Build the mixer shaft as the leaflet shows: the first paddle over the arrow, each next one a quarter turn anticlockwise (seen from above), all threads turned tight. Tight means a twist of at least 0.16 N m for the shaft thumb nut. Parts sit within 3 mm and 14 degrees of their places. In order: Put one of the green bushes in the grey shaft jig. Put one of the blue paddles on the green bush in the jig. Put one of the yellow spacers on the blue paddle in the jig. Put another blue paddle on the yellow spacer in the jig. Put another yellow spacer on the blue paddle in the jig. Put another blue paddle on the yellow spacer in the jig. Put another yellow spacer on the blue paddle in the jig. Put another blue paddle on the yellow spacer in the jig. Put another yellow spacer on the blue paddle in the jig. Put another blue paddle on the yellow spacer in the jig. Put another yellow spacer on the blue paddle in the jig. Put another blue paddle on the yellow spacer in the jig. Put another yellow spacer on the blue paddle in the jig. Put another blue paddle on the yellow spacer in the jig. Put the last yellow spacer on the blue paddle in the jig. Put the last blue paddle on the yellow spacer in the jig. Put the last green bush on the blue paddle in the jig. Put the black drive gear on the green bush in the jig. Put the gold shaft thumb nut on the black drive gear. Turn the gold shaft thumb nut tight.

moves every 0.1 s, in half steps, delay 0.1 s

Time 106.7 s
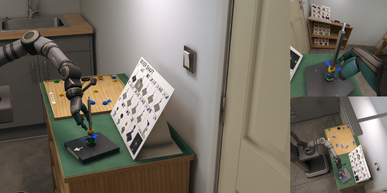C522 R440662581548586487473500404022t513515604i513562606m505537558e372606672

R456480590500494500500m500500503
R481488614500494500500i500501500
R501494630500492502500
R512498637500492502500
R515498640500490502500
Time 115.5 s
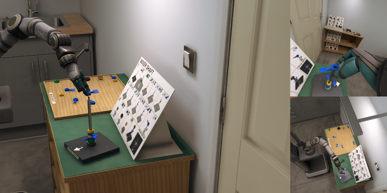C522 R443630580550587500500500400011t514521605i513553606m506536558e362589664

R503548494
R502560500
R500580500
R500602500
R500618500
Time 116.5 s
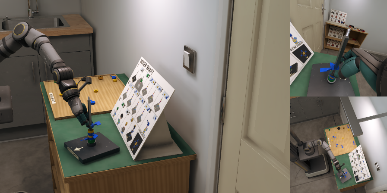C522 R444663579550586501502500400011t514521605i513553605m506536558e368596660

hold
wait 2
Rt500505499i500496499
R500498500t500502500i500499500
R500496500t500499500i500501500
R500492500t500499500i500501500
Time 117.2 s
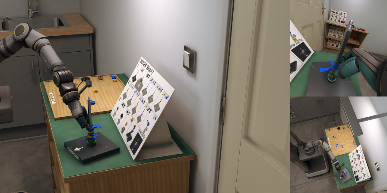C522 R443664579550586501502500400012t514520605i513553606m506536558e369597660

R494482501t500498500i500502500
R482468501t500497500i500502500
R455460505t500495500i500507500m500500501
R433460514t500491500i500512500m500500502
R427468540500498500500i500512500
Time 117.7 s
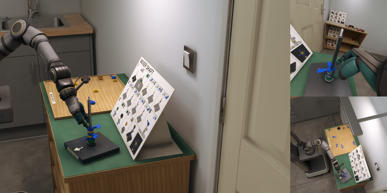C522 R440660579550586501502500400019t514516605i513559606m506536558e367594661

R437476567500496500500t499495499m500500503
R458488603500494500500m500500503
R477494626500494500500
R489500642500494500500
R494502649500494500500
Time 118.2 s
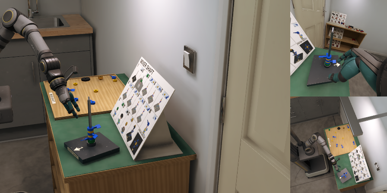C522 R429656596551586502505500400030t513510604i513569606m506536562e355583672

R496502649500494500500
R498500649502494502500e444536615
R498500649502492502500e441544610
R498502651e434548601
R498502651500490500500e430548591
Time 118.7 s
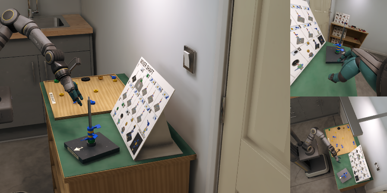C522 R429656626550586505509500400030t513510604i513569606m506536562e345588694

R496504649500490500500e428548578
R498506647500488500500
R498508647500486500500
R498510647500482500500
R496510647500480500500
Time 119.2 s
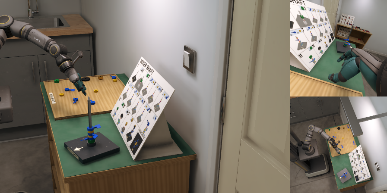C522 R428657657550586508517500401030t513510604i513569606m506536562e331598710

R496512647500476500500
R498514647502474500500
R498516645502474502500
R498516645502472502500
R498516645500472502500
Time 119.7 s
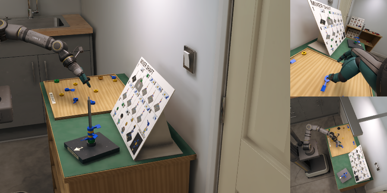C522 R427660687548586516532500405030t513510604i513569606m506536562e319604716

R498516645500472500500
R498518645500472500500
R499522643500474500500
R500534634502474500500
R503544616502478500500
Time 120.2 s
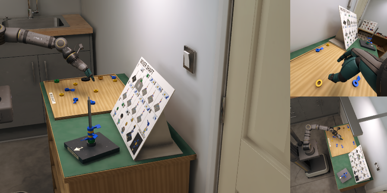C522 R427664716544587524550499413030t513510604i513569606m506536562e315610719

R506556580502482500500
R507560546
R506546517500494500500
hold
hold
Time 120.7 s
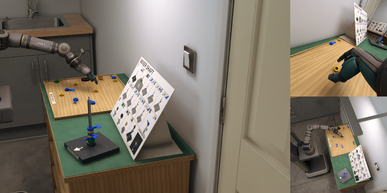C522 R428674730541587528558499418030t513510604i513569606m506536562e317616721

hold
hold
hold
hold
R502498498
R503498496
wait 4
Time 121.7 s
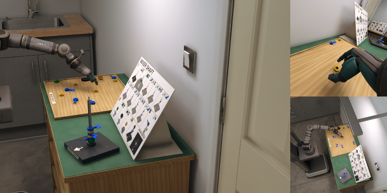C522 R428674730541587529558500418030t513510604i513569606m506536562e317617721

R508510487t500506500i500495499
R514520474
R517534466i500495500
R517540466t500504500i500496500
R512544475t500504500i500496500
R508540485i500495500
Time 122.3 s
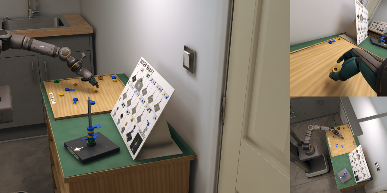C522 R430679726541587529558500419022t513515604i513563605m506536562e319617721

R503528492t500504500i500496500
Rt500504500i500496500
Ri500495500
Rt499504500
Rt499504500i500496500
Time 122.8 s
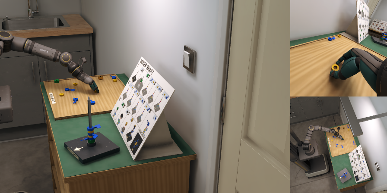C522 R431684724541587529558500419015t514519604i513557605m506536562e321619721

Rt499505500i500495500
Rt499505500i500495500
R502496498t499501500i500498500e496506501
R501476496t500505498i501495498m500500499
R502454488500502500500i501494498m500500497
